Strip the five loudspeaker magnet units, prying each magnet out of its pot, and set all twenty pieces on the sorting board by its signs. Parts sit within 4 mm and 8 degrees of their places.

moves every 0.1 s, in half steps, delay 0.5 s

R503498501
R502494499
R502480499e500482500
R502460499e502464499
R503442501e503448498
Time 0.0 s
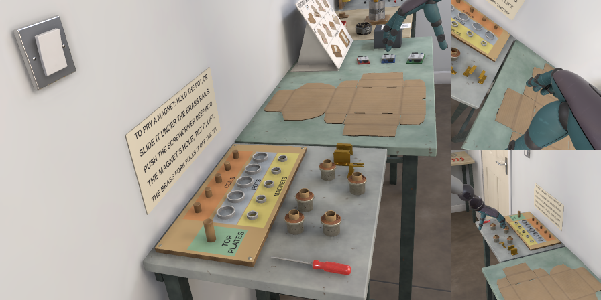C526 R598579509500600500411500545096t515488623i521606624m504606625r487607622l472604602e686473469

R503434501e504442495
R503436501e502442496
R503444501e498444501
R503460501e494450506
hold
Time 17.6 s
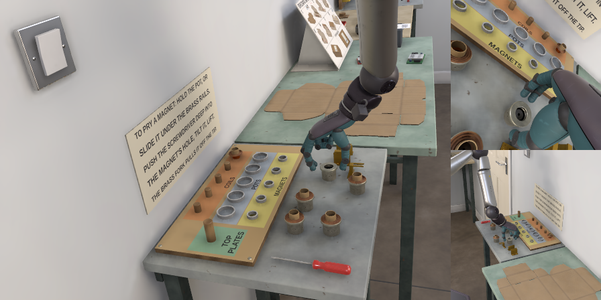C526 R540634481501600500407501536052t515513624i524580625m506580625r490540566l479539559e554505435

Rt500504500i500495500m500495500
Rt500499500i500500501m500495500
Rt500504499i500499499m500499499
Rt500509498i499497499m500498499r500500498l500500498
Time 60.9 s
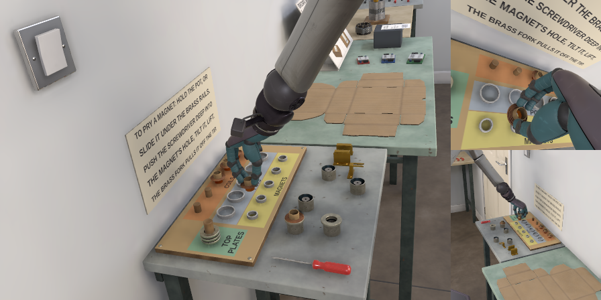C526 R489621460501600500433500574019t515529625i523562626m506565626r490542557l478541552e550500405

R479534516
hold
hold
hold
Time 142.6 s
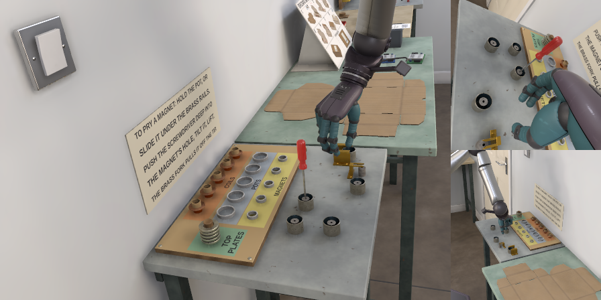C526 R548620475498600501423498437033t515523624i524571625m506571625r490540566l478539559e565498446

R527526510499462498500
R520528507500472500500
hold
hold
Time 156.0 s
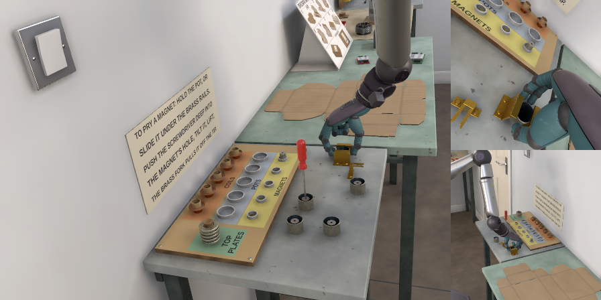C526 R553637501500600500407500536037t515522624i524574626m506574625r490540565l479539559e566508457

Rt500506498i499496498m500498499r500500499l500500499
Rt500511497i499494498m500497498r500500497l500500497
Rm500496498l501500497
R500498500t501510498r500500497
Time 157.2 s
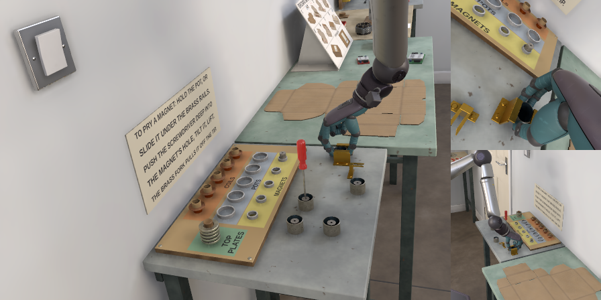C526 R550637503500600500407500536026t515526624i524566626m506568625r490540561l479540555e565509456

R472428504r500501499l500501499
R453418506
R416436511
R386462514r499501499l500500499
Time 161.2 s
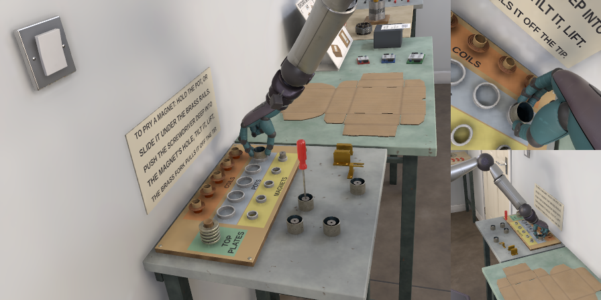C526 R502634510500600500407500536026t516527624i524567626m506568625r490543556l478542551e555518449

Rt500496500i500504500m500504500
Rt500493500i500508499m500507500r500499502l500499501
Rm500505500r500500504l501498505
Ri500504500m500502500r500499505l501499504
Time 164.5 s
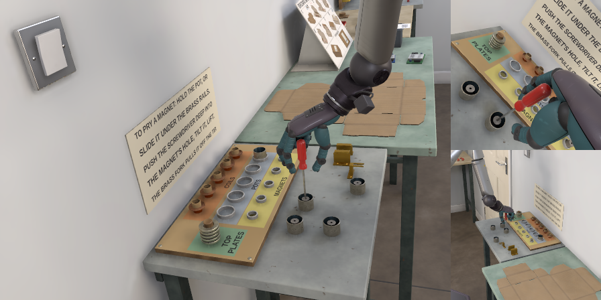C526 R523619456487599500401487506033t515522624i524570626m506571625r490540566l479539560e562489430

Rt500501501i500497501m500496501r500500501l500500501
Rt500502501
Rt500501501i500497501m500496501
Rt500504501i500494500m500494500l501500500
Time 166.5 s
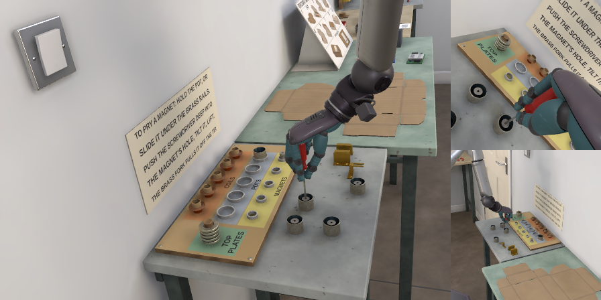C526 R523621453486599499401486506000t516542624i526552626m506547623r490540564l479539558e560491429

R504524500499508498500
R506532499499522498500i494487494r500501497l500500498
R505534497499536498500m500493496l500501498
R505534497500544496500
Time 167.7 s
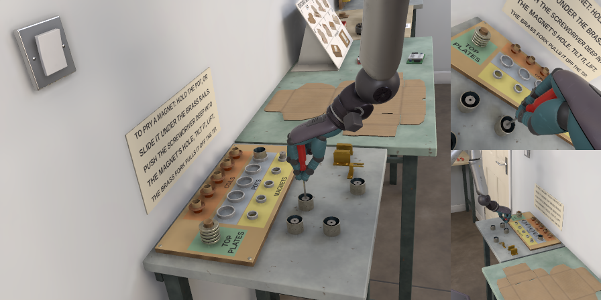C526 R522622453485599503409485539000t518544623i517555627m505544622r490541557l478541552e557491420

R506532478523500484500
R504534475530502480500e454534388
R506534478529502481500e457538393
R507534484519502485500e466536420
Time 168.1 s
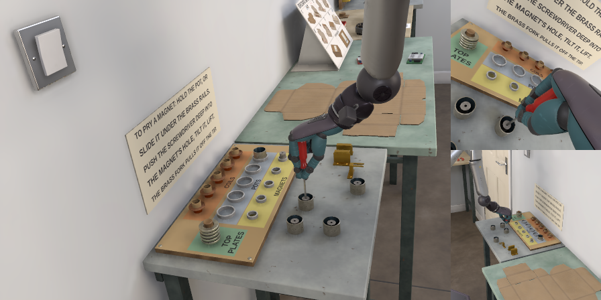C526 R522622455482598496412486545000t518544623i518555627m505545622r490542556l478542551e559491425

R513534495504500491500
R516534507485500497500
R515530514477500504500
hold
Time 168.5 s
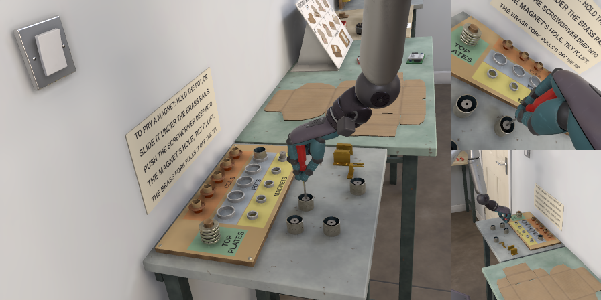C526 R521622452487599510411484543000t519544623i518555627m505544622r490542556l478542551e555492412

hold
hold
hold
hold
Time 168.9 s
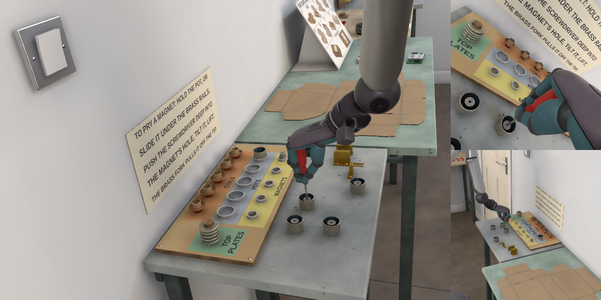C526 R522622452487599508411485543000t519544623i518554626m505543622r490542556l478542551e555492413

R504512500
R500492500
R499462503
R502432508
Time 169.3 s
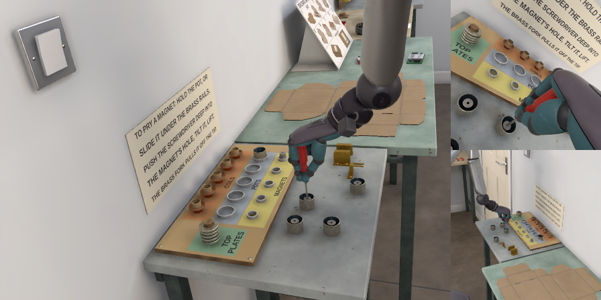C526 R522622452485599506411484544000t519544623i518554626m505543621r490542556l478542551e556492416

R531426533
R565442562499498503500t498515494i503485495m500500499r500501499
R594470587499496503500t498517492i503484494m500499499
R603486600499494505500t498519491i501483493m500497498e546494600
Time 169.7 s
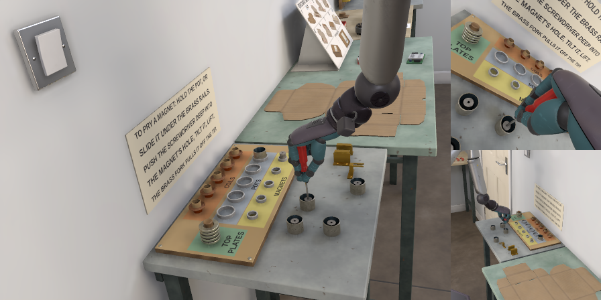C526 R522622452488599504411487544000t519543624i517554626m505543622r490542556l478542551e558490416

R609496601499492505500t499522490i496483493m499495497
R611498602t498521490m499494496
R613500601499494503500
R611500602500494504500i496483493
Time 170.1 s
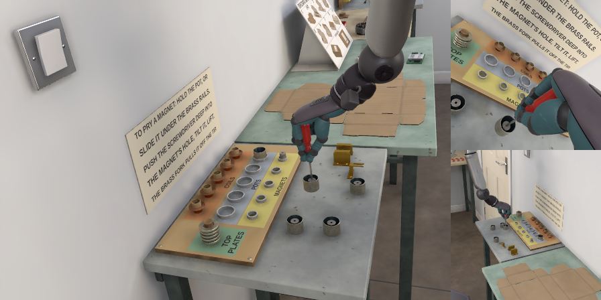C526 R529612460487599504411486543000t520543624i523553626m506545622r490543556l478542551e568481423

R611500602500492504500t500521490
R606506596e540532583
R580528576501496502500t501521490i501483493m501496498e520548576
R551552549e501562566
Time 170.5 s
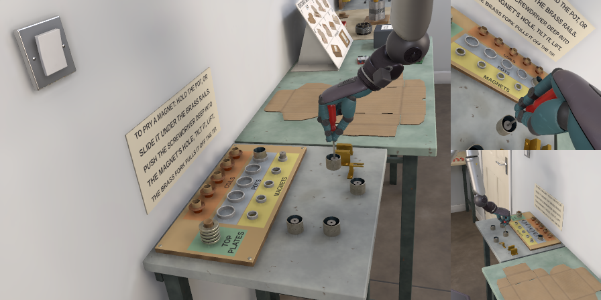C526 R546611476484599503410484540000t518543623i523552626m504544621r490543555l478542551e575482439

R521562525501498502500e489564553
R504556511i503486495m500502502e487554537
R499534503
hold
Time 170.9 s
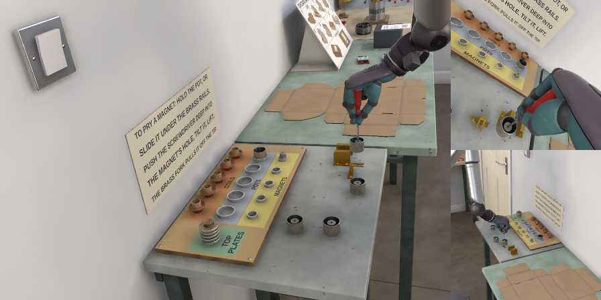C526 R562612492482598503409483537000t518543624i517553626m505542621r490543555l478542551e582486453

Ri495484493m500499499
R501500497t498523490i493483493m500498498
Rm500497498
Ri498484493m500499499
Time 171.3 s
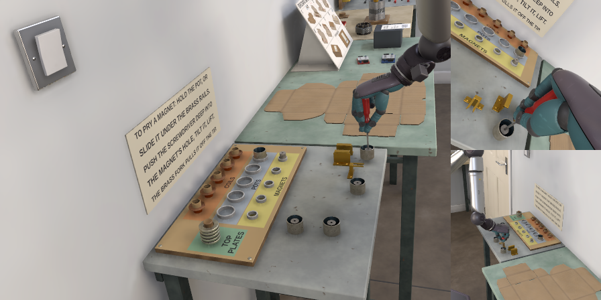C526 R565621496482598503409482536000t521541624i525550626m506542622r490543555l478542551e580495461

hold
Ri496484493m499500500
Ri493481491m499498499
Rt497523490i491481491
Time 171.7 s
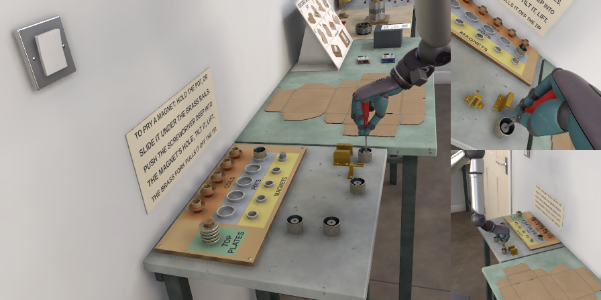C526 R564622496481598503409482536000t521541624i521551626m506542621r490543555l478542551e580496461

Rm500496498
Ri493481491
Rm500497498
R502500499m499500500
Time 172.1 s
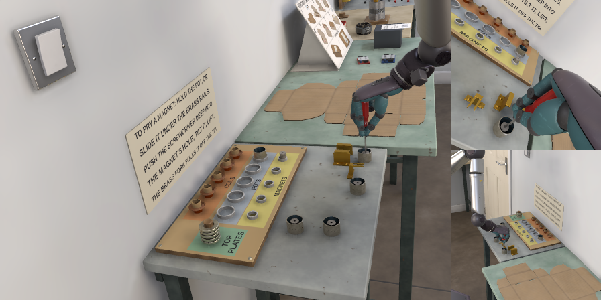C526 R564622495482598503409482536000t521542624i527549625m505543622r490543555l478542551e580496461

R500500500
R497500506m499499499
R489500513m500497498
R478502517m500496497
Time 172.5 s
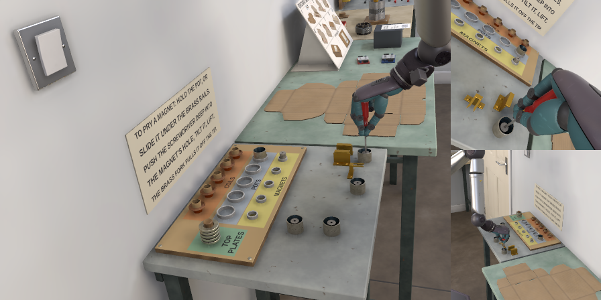C526 R564622496482598503409482536000t521541624i525550626m506543622r490543555l478542551e580496461

R466502517m500497498
R459502517m499500500
R456502516
R456502516
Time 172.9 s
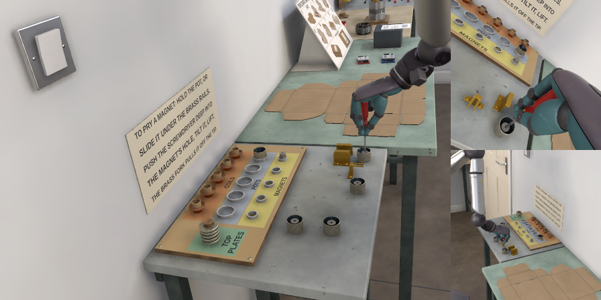C526 R564622496482598503409482536000t520542624i525550626m506543622r490543555l478542551e580496461

R458502515m500497498
R470502512m500497498
hold
Rm499500500
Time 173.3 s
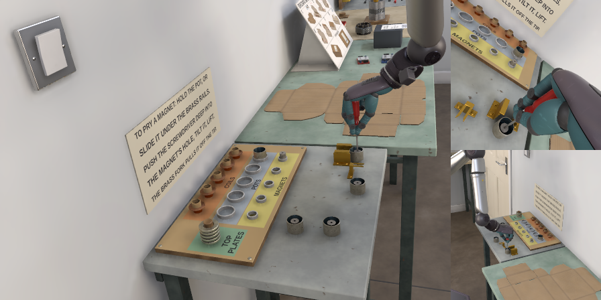C526 R558622499482598503408482536000t520542624i525550626m506543621r490543555l478542551e578496460

R499502498t498524489
Rm499499500
Rt498524489m500497498
R502504499t497519492i494485493m500499499
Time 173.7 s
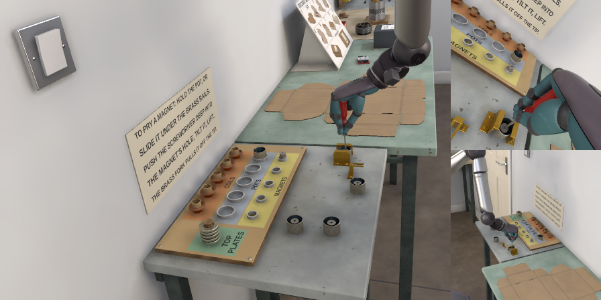C526 R553622502482598503409482536000t521541624i525550626m506542621r490543555l478542551e577497459

R502508499t497515494i495487494m500501500
R501510497t498508497i497494497
Rt500501500i499500500m500499500
R502510499t500498500i500502501m500502501
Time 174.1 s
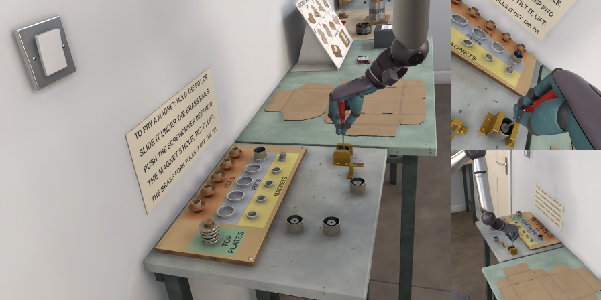C526 R552622502482598503409482536000t520541624i525550626m505542621r490543555l478542551e577497459

Rt499496500i500503501m500505501
Rt497490500i499510500m501515502r500499502l500499501
Rt495484499i499514499m501524503r500498506l501497503
Rt493483499i500512500m501522503r500499504l500499504
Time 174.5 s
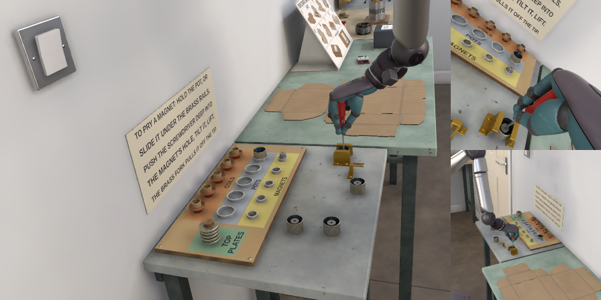C526 R552622502481598503409482536000t521541624i525551626m505542621r490543555l478542551e577497459

Rt496494500i499507499m500511502r500497504l500499503
Rt498502500m500502501r500499505l501499506
hold
R507512496500500496500t500504500
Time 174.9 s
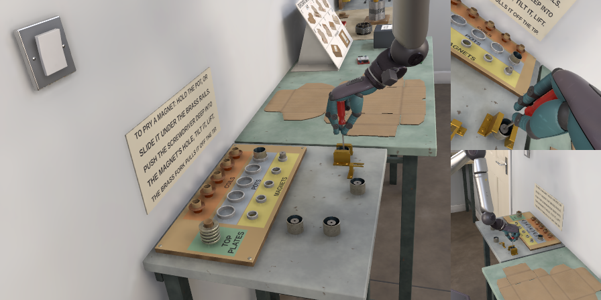C526 R552622502481598503409481536010t519531624i525559626m506555623r490542558l478541552e577497459

R509512495499500489500m500499500r500500502
R511510496498500485500r500500501
R511510496499500482500
R512510498498500485500
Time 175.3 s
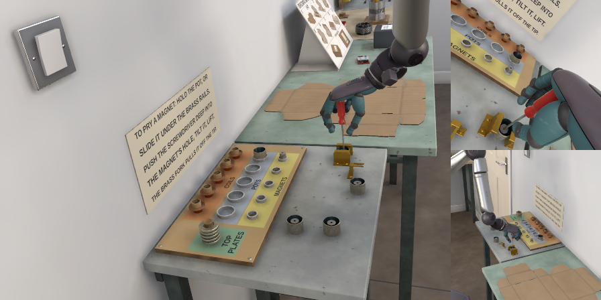C526 R552622502481598503409481536024t515526624i524565625m506566625r490540564l479539558e577497459

hold
hold
hold
hold
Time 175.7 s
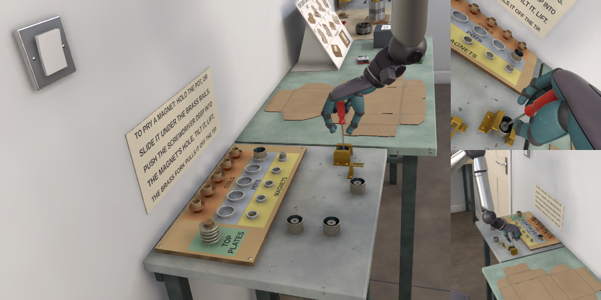C526 R553622502487599503408487536022t515528624i524565625m506565625r490540566l479539559e576496457

Rt500504500i500496500m500496500
hold
Rt500504500i500495500m500495500
Rt500504500i500495500m500495500
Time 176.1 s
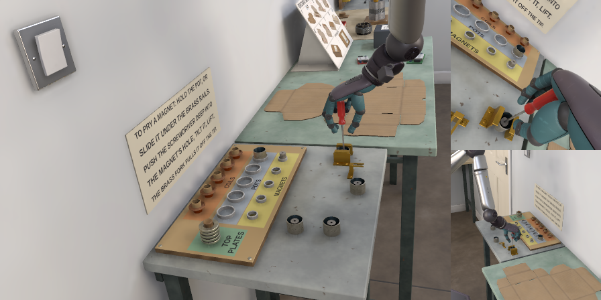C526 R554622502491600503407490536022t515528624i524565625m506565625r490540566l479539559e575495456

Ri500495500
Rt500503500i500495500m500495500
Rt500504500i500495500m500495500
Ri500495500m500495500
Rt500504500i500495500m500495500
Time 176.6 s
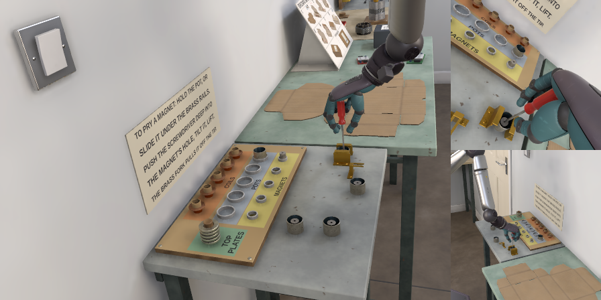C526 R554622502491600503407490536012t515533624i524560625m506560625r490540566l479539559e575495456

Rt500504500i500496500
Rt500504500i500499499
Rt500504500i499499499
Rt500507497i498493497m500496498
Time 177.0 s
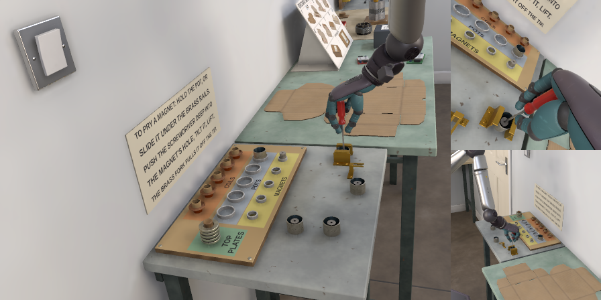C526 R554622502491600503407490536002t515537624i524554626m506554625r490540566l479539559e575495456

Rt501516493i497489497m499492496r500500497l500500498
Rt503523489i497486495m499490494l501500497
Rr500500497
R505512497i495485493m499495497r500500497l501501497
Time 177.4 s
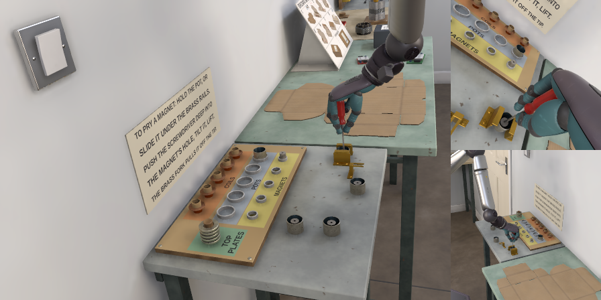C526 R554622502490600503407490536000t515540625i524553626m506551625r490540566l479539559e575495456

R508516493501500502500t502522490i494487494r500500497
R510520490503500505500i495488495l500500498
R512526493m500496498r500501497l500500498
R511532496i498486494m500495497l500500498
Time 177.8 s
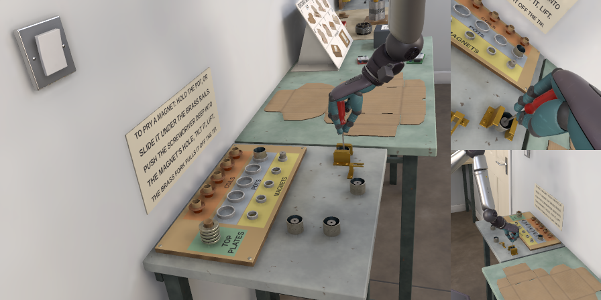C526 R554622502491600502407490536000t516542624i526551626m506546623r490540563l479539557e575495456

R510534501492500502500
R512536505482500505500i496487495r500501498l500501498
R509538508476500507500
R509538508478500506500t503520491m502496498
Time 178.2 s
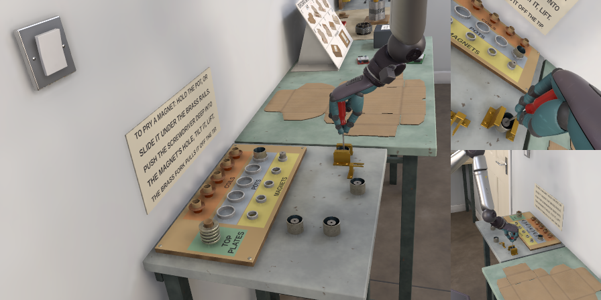C526 R554622501488599504408487536000t515542623i523552626m505545622r490540560l479539554e576495457

R508538507485500502500r499501499l500501499
R505534501
R502534492501500495500m499494497r500501499
R500534484513500490500
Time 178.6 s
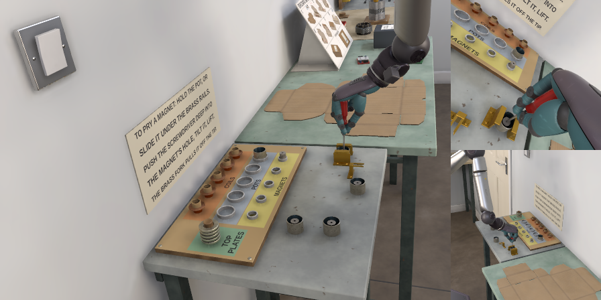C526 R555622501484599498408486537000t515543623i525549625m503544622r490541557l479540552e578497460

R498534480523500487500
R498534480531500485500
R501534481532500484500
R501536481531500482500
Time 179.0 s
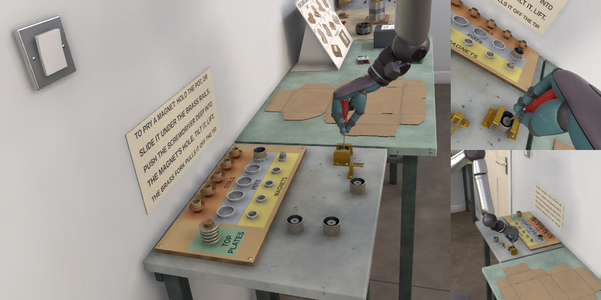C526 R555622503482598494408486537000t516543623i525551626m506546623r490542556l478541551e579498462

R502534487524500486500
hold
R508532502501500495500
R511532507490500499500
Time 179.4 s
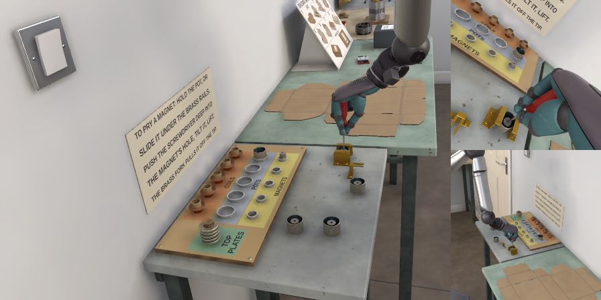C526 R554623500487599507408486535000t516544623i524550626m503544622r490542556l478541551e575496457

R512532514480502502500
R513532515477502504500
R513532511480500502500
hold
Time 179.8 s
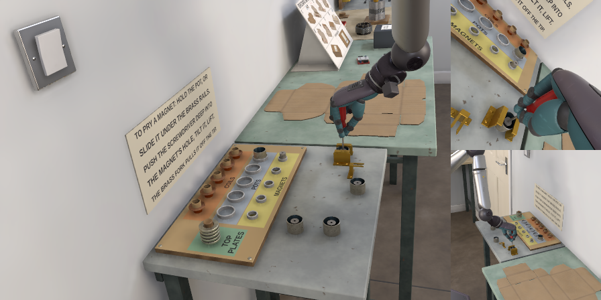C526 R553623498491598517407485534000t516544623i524550626m503545622r490542556l478541551e572495453

R509532504
hold
hold
hold
